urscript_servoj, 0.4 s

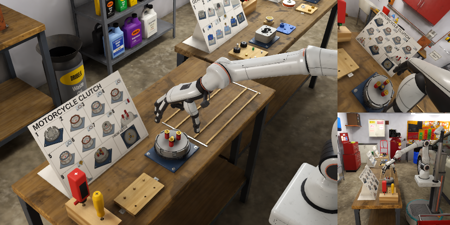R joints -12 0 115 -4 31 -12, 612 147 144, 3 1 -100, 97 24 3, 135, tips 22 -10 176, 34 145 178, 9 147 178, -14 57 94, -30 56 84. Torso joints 474. Base. Camera -9 1026 1108, 46 -61 -65, -80 -61 0
servoj([-0.2108, 0.0027, 1.9993, -0.0784, 0.5358, -0.2125])
rq_move(2)
set_thumb([0.022, -0.010, 0.176])
set_index([0.034, 0.145, 0.178])
set_middle([0.009, 0.147, 0.178])
set_ring([-0.014, 0.057, 0.094])
set_little([-0.030, 0.056, 0.084])
set_torso([0.474])
set_base([0.000, 0.000, 0.0000])

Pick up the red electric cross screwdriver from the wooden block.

servoj([-0.2536, 0.0414, 1.9082, 0.1786, 0.5698, -0.2314])
rq_move(76)
set_thumb([0.022, 0.013, 0.177])
set_index([0.034, 0.125, 0.178])
set_middle([0.009, 0.126, 0.178])
set_little([-0.031, 0.056, 0.084])
set_base([0.000, 0.000, -0.0002])
